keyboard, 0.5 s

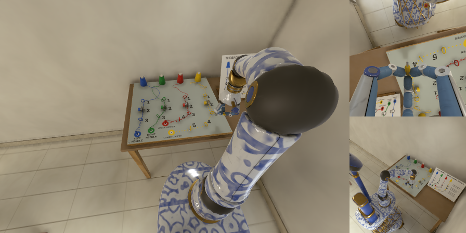R 247 491 412, -1 100 -4, -81 2 59, 9, tips 0 -13 132, 11 6 132, -9 6 131. Base. Head -6 51. Camera 1426, 0 78 62, 100 0 0

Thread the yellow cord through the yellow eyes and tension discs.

> a16 r7 s5 e5 x2
